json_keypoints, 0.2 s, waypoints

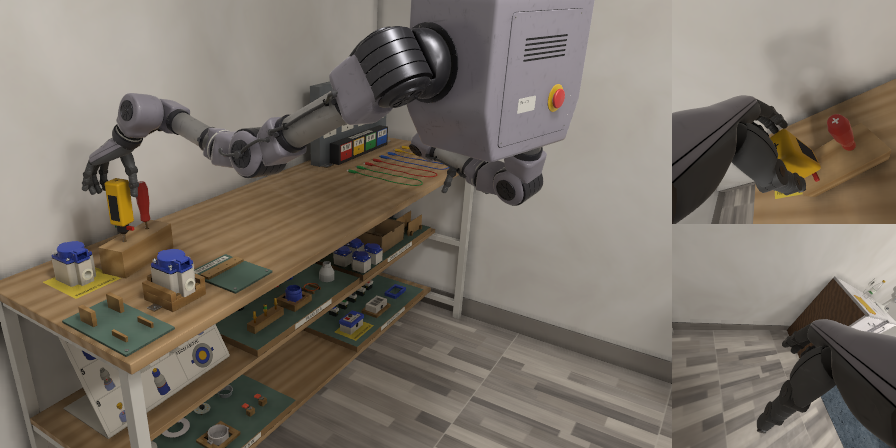R 392 -467 872, 4 -2 -100, -50 -87 0, 96, tips 15 -12 123, 26 105 124, 5 106 125, -16 106 122, -40 102 103. L 717 432 984, 0 0 -100, -88 -47 0, 77, tips 15 -3 125, 25 -94 126, 5 -95 125, -15 -95 122, -38 -95 107. Base. Camera -620 908 1455, 70 -60 -39, -65 -76 1
{"right": {"points": [386.7, -463.7, 991.8, 420.6, -416.3, 871.9, 363.0, -517.0, 872.0], "thumb": [15.0, -12.1, 123.1], "index": [25.9, 105.4, 124.4], "middle": [5.0, 106.3, 125.3], "ring": [-16.1, 106.2, 121.7], "little": [-39.7, 102.0, 103.2]}, "left": {"points": [717.2, 432.4, 1104.4, 674.1, 409.2, 984.5, 759.7, 455.3, 984.3], "thumb": [15.1, -2.7, 124.7], "index": [24.8, -94.5, 125.7], "middle": [5.0, -95.5, 125.4], "ring": [-15.1, -94.8, 121.7], "little": [-38.1, -94.6, 106.7]}, "base": [0.0, 0.0, 0.000]}

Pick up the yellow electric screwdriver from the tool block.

{"left": {"points": [716.9, 432.3, 1078.4, 679.3, 411.9, 958.4, 754.7, 452.6, 958.4], "thumb": [15.1, -6.7, 124.7], "index": [23.8, -85.5, 125.8], "middle": [5.0, -85.5, 125.4], "ring": [-15.1, -89.8, 121.7], "little": [-37.1, -88.6, 108.7]}, "base": [0.1, 0.0, 0.000]}
